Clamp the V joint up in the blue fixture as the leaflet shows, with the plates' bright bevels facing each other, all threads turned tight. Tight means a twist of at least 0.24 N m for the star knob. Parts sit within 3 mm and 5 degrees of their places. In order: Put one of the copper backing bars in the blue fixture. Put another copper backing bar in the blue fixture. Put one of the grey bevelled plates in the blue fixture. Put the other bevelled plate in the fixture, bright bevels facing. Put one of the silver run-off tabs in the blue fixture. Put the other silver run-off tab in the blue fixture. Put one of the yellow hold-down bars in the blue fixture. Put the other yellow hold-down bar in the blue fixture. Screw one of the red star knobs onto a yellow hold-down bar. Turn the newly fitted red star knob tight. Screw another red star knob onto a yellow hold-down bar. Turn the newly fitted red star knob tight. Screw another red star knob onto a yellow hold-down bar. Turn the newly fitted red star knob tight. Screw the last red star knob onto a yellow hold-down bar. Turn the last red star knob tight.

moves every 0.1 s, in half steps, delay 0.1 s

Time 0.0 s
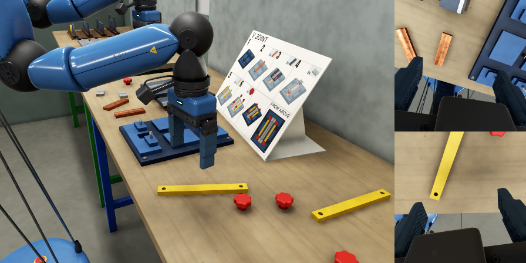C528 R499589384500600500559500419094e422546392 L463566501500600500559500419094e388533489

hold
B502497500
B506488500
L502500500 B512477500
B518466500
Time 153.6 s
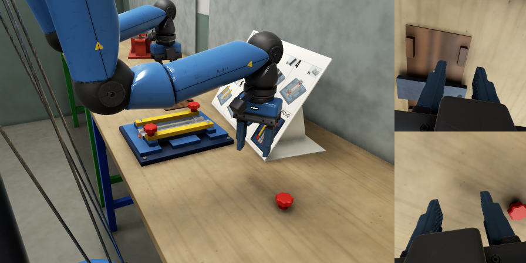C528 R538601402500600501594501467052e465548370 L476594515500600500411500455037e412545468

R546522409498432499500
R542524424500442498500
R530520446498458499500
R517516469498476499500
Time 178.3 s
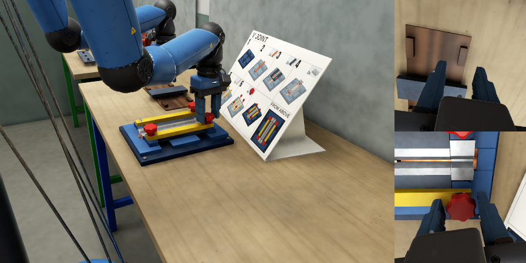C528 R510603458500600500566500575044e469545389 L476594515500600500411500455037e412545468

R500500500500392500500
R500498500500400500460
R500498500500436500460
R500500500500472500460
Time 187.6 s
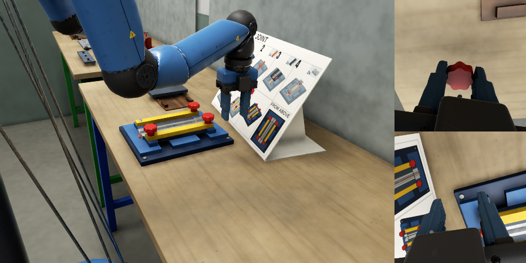C528 R527594441500600500406500465044e472545384 L430601565499600501531501405034e405540489

L535488381500420498500
L535488379498420500500
L535488381498420500500
L535488381498418499500
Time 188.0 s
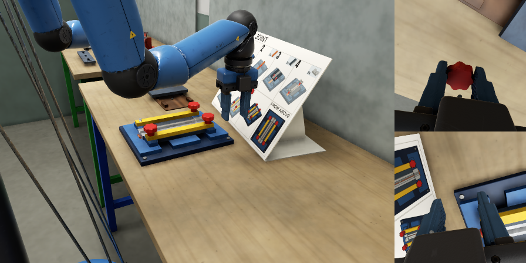C528 R527594441500600500406500465044e472545384 L437599542499600501575501434034e402546473

L535488381498418499500
L535488381500420498500
L535488381500420498500
L535488381498420499500
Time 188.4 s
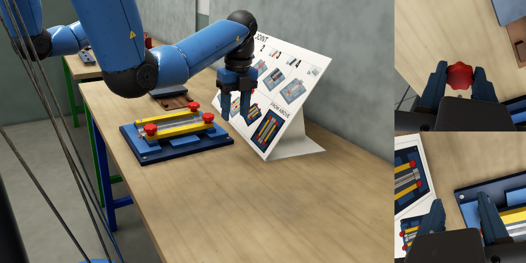C528 R527594441500600500406500465044e472545384 L445595512500600501600500497034e392548453

L534488385498422499500
L533490387498424500500
L532492392498426500500
L532492392498426499500
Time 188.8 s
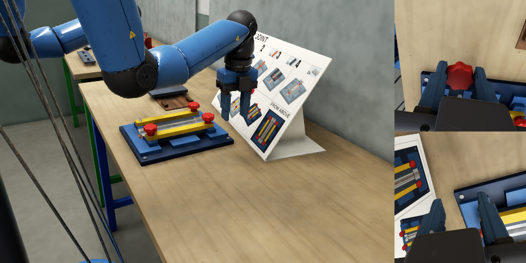C528 R527594441500600500406500465044e472545384 L451593490499600501589500546034e385548449

L532496392498426499500
L532504392498428499500
L527514407498440499500
L521526433498456500500
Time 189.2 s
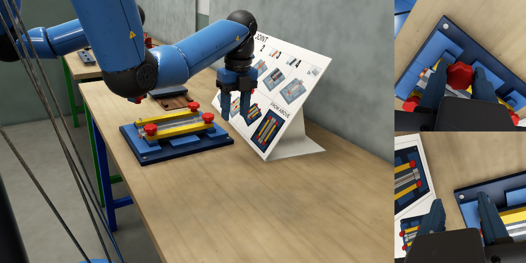C528 R527594441500600500406500465044e472545384 L458593465500600500548500588034e381547452

L514530462500472500500
L506528484500488498500
L501518496
hold
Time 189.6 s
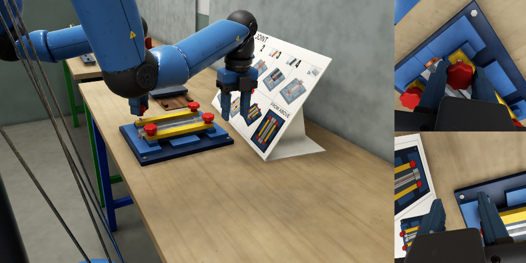C528 R527594441500600500406500465044e472545384 L460599460500600500537500593034e381547453

hold
L500500498
L500504498
L500506500
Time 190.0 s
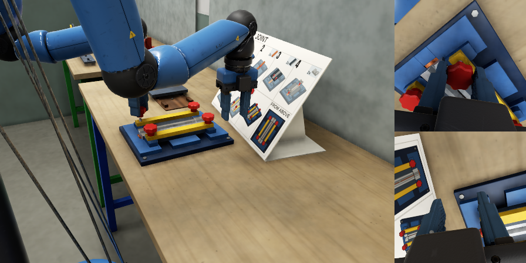C528 R527594441500600500406500465044e472545384 L460600460500600500537500593034e380547453

L500510500
L500512500
L500510500
L500506500
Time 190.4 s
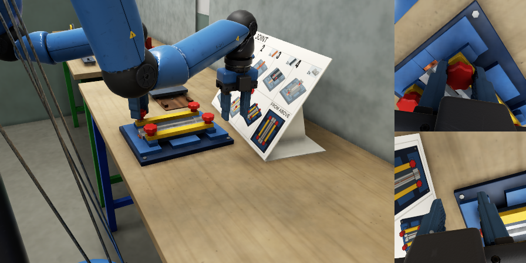C528 R527594441500600500406500465044e472545384 L460602460500600500537500593034e380547453

L500504500
hold
hold
L500502500500548500500
L500502500500594500500
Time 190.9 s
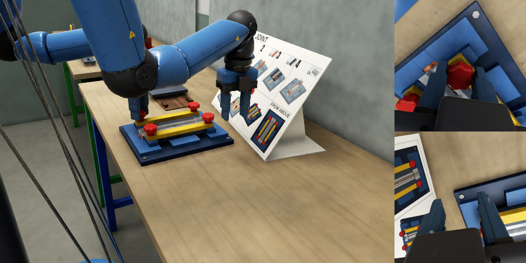C528 R527594441500600500406500465044e472545384 L460602460500600500537500593034e380547453

L500502500500610500500
L500502500500612500500
L500502500500612500500
L500502500500612500500
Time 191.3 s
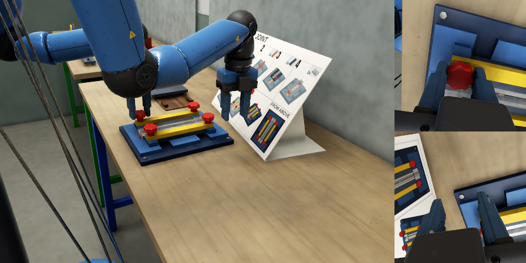C528 R527594441500600500406500465044e472545384 L460602460500600500595500531034e381547453

L500502500502612500500
L500502500502614500500
L500502500500614500500
L500502500500612500500
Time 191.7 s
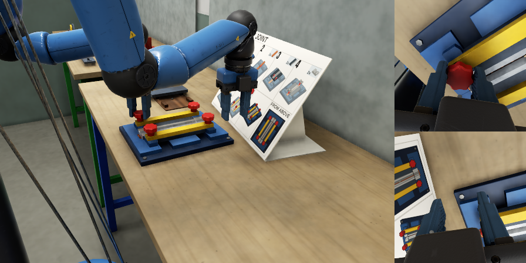C528 R527594441500600500406500465044e472545384 L460602460500600500590500457034e381547453

L500502500500612500500
L500502500500612500500
L500502500500612500500
L500502500500612500500
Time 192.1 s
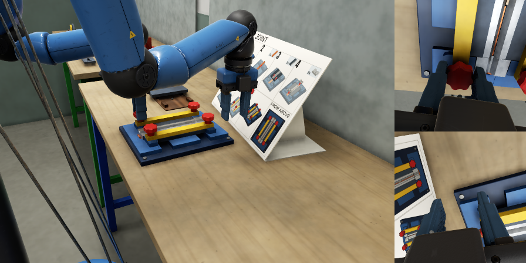C528 R527594441500600500406500465044e472545384 L460602460500600500517500401034e381547453

L500502500500612500500
L500502500500612500500
L500502500500614500500
L500502500500614500500
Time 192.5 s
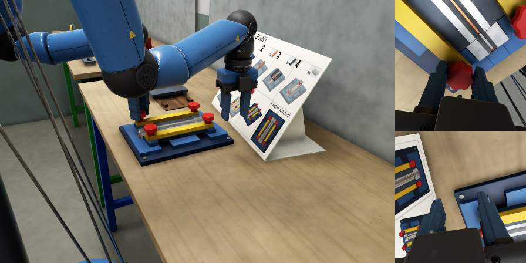C528 R527594441500600500406500465044e472545384 L460602460500600500437500422034e381547453

L500502500500612500500
L500502500500612500500
L500502500500612500500
L500502500500612500500
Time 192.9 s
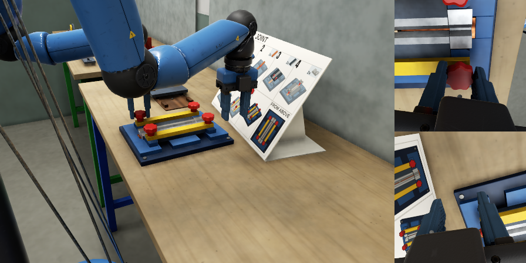C528 R527594441500600500406500465044e472545384 L460602460500600500400500497034e380547453

L500502500500612500500
L500502500500614500500
L500502500500614500500
L500502500500604500510
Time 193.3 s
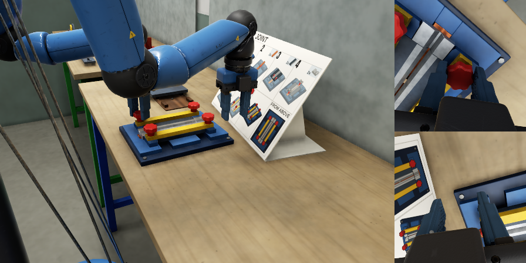C528 R527594441500600500406500465044e472545384 L460602460500600500432500574034e380547453

L500502500500568500500
L500502500500530500500
hold
L500502500500502500500
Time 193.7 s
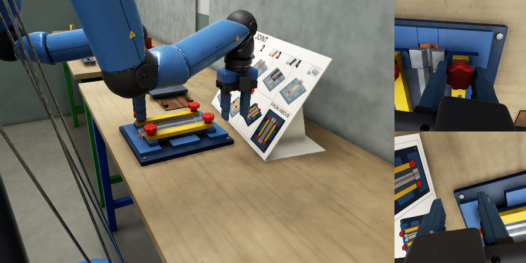C528 R527594441500600500406500465044e472545384 L460603460500600500469500595044e380547453

hold
hold
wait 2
L500498500500450500500
L500498500500402500500
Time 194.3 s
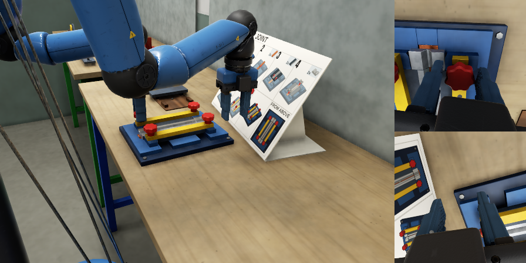C528 R527594441500600500406500465044e472545384 L460603460500600500454500589044e380547453

L500500500500386500500
L500500500500384500500
L500500500500384500500
L500500500500384500500
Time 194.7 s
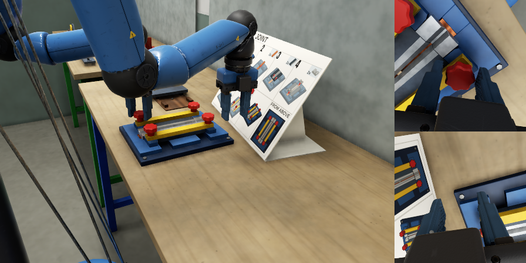C528 R527594441500600500406500465044e472545384 L460603460500600500402500521044e380547453

L500500500500384500500
L500498500500384500500
L500498500500384500500
L500500500500384500500
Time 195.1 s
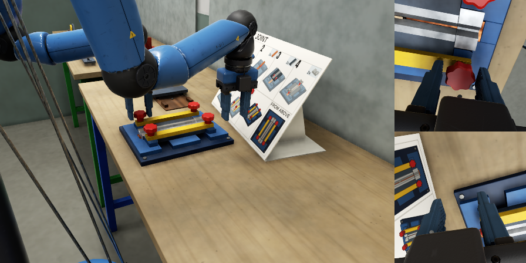C528 R527594441500600500406500465044e472545384 L460603460500600500422500437044e380547453

L500500500500384500500
L500498500500384500500
L500498500500384500500
L500500500500384500500
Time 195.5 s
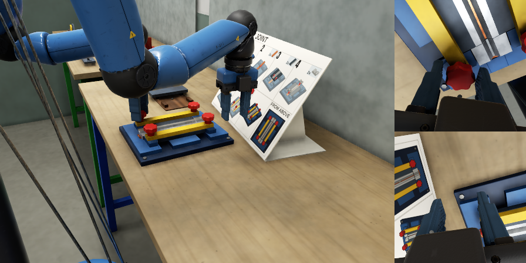C528 R527594441500600500406500465044e472545384 L460602460500600501500501400044e381547453

L500500498500384500500
L500500498500384500500
L500500500500384498500
L500500500500384498500
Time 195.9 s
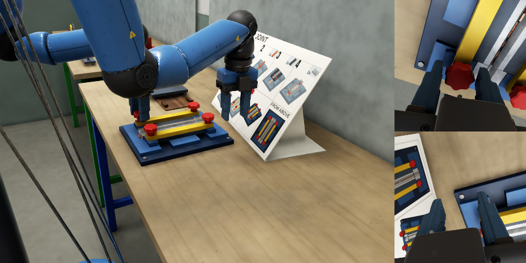C528 R527594441500600500406500465044e472545384 L460603460500600500578500438044e381547453

L498498500500384500500
L500498500500384500500
L500500500500384500500
L500500500500392500460
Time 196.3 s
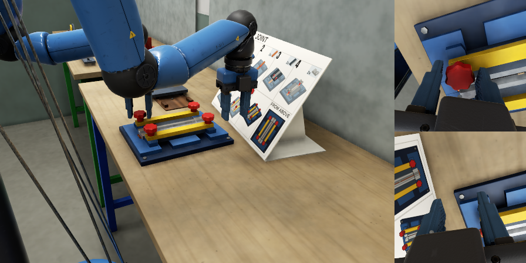C528 R527594441500600500406500465044e472545384 L460603460500600500598500522044e381547453

L500500500500430500460
L500498500500470500460
L500498500500492500461
L500498500
